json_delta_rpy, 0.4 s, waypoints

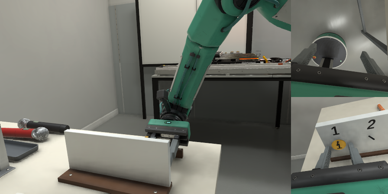R 565 -460 60, 81 48 -34, 51 -86 0, 43. L 493 -83 196, 0 0 -100, 0 -100 0, 110. Base. Camera 861 -96 322, -58 -78 -23, -79 61 -6

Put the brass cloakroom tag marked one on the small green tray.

{"right": {"position": {"x": 1.9, "y": 0.7, "z": -1.2}, "rotation": {"roll": 0.1, "pitch": 0.1, "yaw": 0.1}, "grip": 0.35}, "left": {"position": {"x": 0.9, "y": 0.1, "z": -0.5}, "rotation": {"roll": -0.1, "pitch": 0.1, "yaw": 0.0}}, "base": {"forward": 0.1, "left": -0.1, "turn_left": 0.0}}
